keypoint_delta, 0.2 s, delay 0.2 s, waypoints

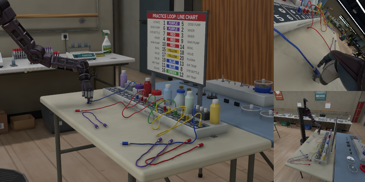R -261 508 1972, -3 100 -2, 37 0 -93, 13, tips 12 21 104, 13 58 105, 6 36 62, -8 34 55, -18 33 50. Base. Camera 526, 0 22 97, 100 0 0

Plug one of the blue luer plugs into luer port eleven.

R500509499499500505500500496t500500500i500500500m500500500r500500499l500500500 B500500500
